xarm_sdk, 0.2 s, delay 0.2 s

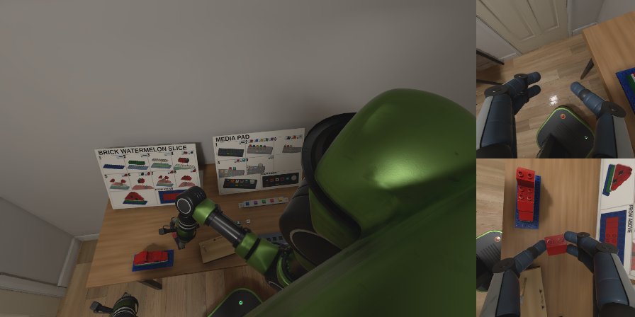R 448 -64 992, 44 25 -86, 84 -45 30, 26, tips 0 -21 144, 12 21 146, -12 23 146. L 364 228 986, 37 49 -79, 56 -80 -24, 46, tips 0 32 145, 12 -31 147, -12 -31 147. Base. Camera 87 -51 1815, 45 -42 -79, -68 -74 0
right.set_servo_cartesian([448.0, -64.4, 991.9, 160.9, -23.8, 70.0])
right.set_gripper_position(174)
right.move_thumb(0.0, -20.8, 144.2)
right.move_index(11.5, 21.1, 146.4)
right.move_middle(-11.5, 23.0, 145.8)
left.set_servo_cartesian([363.9, 227.9, 986.0, -163.2, -34.6, 25.2])
left.set_gripper_position(311)
left.move_thumb(0.0, 32.2, 145.2)
left.move_index(11.5, -31.1, 146.6)
left.move_middle(-11.5, -31.0, 146.9)
base.move(0.0, 0.0, 0.0)

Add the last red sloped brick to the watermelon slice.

right.set_servo_cartesian([461.1, 26.2, 973.6, 173.1, -24.8, 58.2])
right.set_gripper_position(75)
right.move_thumb(0.0, -1.1, 136.4)
right.move_index(11.5, 0.3, 138.6)
right.move_middle(-11.5, 10.4, 142.2)
left.set_servo_cartesian([364.0, 228.1, 985.8, -163.3, -34.7, 25.2])
left.set_gripper_position(313)
left.move_thumb(0.0, 32.6, 146.0)
left.move_index(11.5, -31.6, 146.5)
left.move_middle(-11.5, -31.1, 146.8)
base.move(0.1, 0.0, 0.0)
